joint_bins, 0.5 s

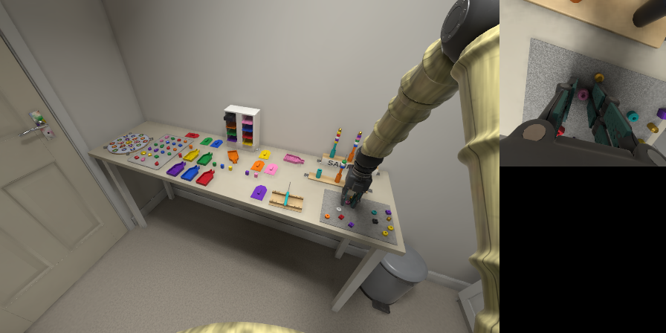R joints 131 4 -8 100 7 -31 -1, 759 -325 826, 0 1 -100, -24 -97 -1, 28. Torso joints 594. Camera 136 11 1455, 78 11 -62, 14 -99 0

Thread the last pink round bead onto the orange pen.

128 128 128 129 128 130 129 1 128
